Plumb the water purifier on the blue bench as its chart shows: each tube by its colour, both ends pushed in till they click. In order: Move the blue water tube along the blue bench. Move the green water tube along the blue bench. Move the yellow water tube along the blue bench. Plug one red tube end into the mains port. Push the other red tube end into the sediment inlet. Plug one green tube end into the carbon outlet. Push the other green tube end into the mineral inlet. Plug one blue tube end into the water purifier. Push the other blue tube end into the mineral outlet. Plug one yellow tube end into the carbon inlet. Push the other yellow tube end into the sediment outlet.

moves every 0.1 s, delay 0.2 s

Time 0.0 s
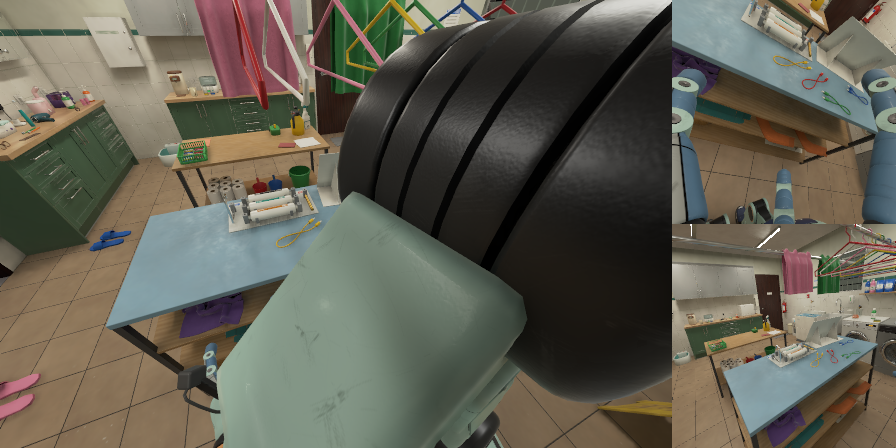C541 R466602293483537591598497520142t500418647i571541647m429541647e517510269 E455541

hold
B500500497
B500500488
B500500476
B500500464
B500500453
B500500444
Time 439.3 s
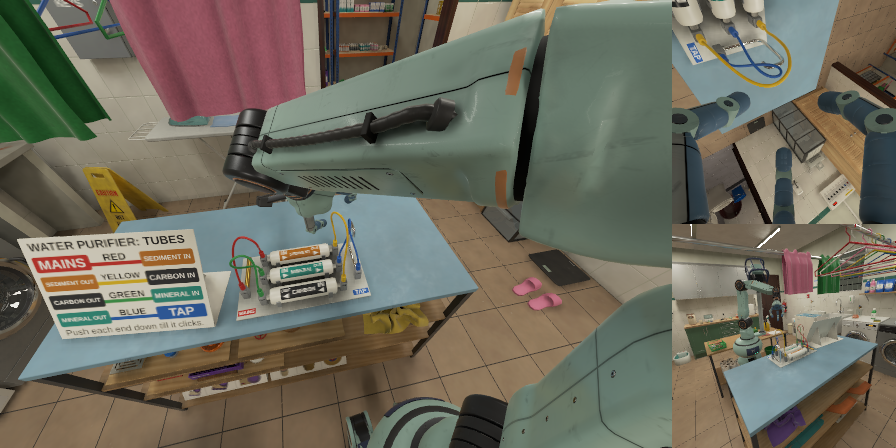C545 R497579346526578557533437571070t500457646i537522647m463521646e546508257 E488546

done
